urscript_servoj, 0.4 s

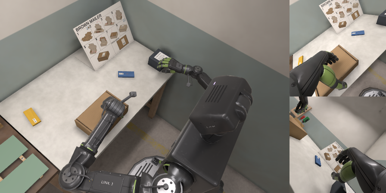R joints -27 37 34 94 131 -43 -100, 407 -468 911, 76 15 -63, 56 36 75, 40, tips 14 19 125, 21 74 126, 4 74 125, -13 75 122, -28 77 109. L joints 71 26 -80 111 52 -73 72, 433 -35 953, -18 -19 -96, -94 32 12, 79, tips 15 0 125, 21 -94 126, 4 -93 126, -12 -94 122, -27 -93 108. Torso joints 452. Base. Camera 120 381 1883, 22 -52 -83, -82 -55 13
servoj([-0.4701, 0.6411, 0.5903, 1.6483, 2.2850, -0.7539, -1.7396]) # right
rq_move(149) # right
set_thumb([0.014, 0.019, 0.125]) # right
set_index([0.021, 0.074, 0.126]) # right
set_middle([0.004, 0.074, 0.125]) # right
set_ring([-0.013, 0.075, 0.122]) # right
set_little([-0.028, 0.077, 0.109]) # right
servoj([1.2465, 0.4465, -1.4037, 1.9404, 0.9031, -1.2812, 1.2540]) # left
rq_move(45) # left
set_thumb([0.015, 0.000, 0.125]) # left
set_index([0.021, -0.094, 0.126]) # left
set_middle([0.004, -0.093, 0.126]) # left
set_ring([-0.012, -0.094, 0.122]) # left
set_little([-0.027, -0.093, 0.108]) # left
set_torso([0.452])
set_base([0.000, 0.000, 0.0000])

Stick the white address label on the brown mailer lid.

servoj([-0.4288, 0.4610, 0.7792, 1.4841, 2.4293, -0.8643, -1.8804]) # right
rq_move(148) # right
set_thumb([0.015, 0.019, 0.125]) # right
set_index([0.021, 0.074, 0.125]) # right
servoj([1.2470, 0.4455, -1.4037, 1.9394, 0.9035, -1.2817, 1.2537]) # left
rq_move(46) # left
set_thumb([0.016, 0.001, 0.125]) # left
set_ring([-0.013, -0.094, 0.122]) # left
set_little([-0.027, -0.095, 0.107]) # left
set_base([0.000, 0.000, 0.0001])
